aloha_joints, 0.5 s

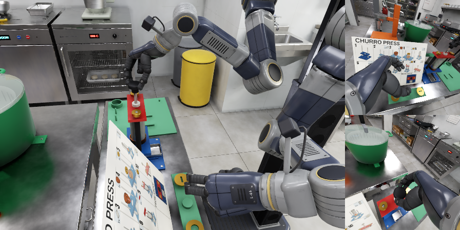R joints -72 52 58 99 -62 -81 51, 524 -40 318, 27 27 -92, 64 -76 -4, 32, tips 17 21 124, 25 67 126, 7 68 125, -10 43 56, -22 42 51. L joints -1 15 61 106 49 -114 -15, 386 287 251, 7 -74 -67, -100 -9 0, 59, tips 15 -9 124, 23 -84 125, 6 -84 125, -10 -41 66, -21 -39 60. Torso joints 676. Base. Camera 532 580 643, -17 -79 -59, -98 18 4
[-0.012, 0.264, 1.066, 1.850, 0.856, -1.984, -0.270, 0.62, 0.015, -0.009, 0.124, 0.023, -0.084, 0.125, 0.006, -0.084, 0.125, -0.010, -0.041, 0.066, -0.021, -0.039, 0.060, -1.263, 0.911, 1.014, 1.726, -1.090, -1.422, 0.893, 0.33, 0.017, 0.021, 0.124, 0.025, 0.067, 0.126, 0.007, 0.068, 0.125, -0.010, 0.043, 0.056, -0.022, 0.042, 0.051, 0.676, 0.000, 0.000, 0.000]

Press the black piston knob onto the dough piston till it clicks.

[-0.010, 0.263, 1.068, 1.855, 0.860, -1.988, -0.268, 0.62, 0.015, -0.008, 0.124, 0.023, -0.084, 0.125, 0.006, -0.084, 0.125, -0.010, -0.041, 0.065, -0.021, -0.039, 0.060, -1.251, 0.940, 0.993, 1.726, -1.112, -1.457, 0.872, 0.18, 0.018, 0.055, 0.112, 0.022, 0.050, 0.120, 0.005, 0.052, 0.119, -0.010, 0.043, 0.055, -0.022, 0.041, 0.051, 0.676, 0.000, 0.000, 0.000]
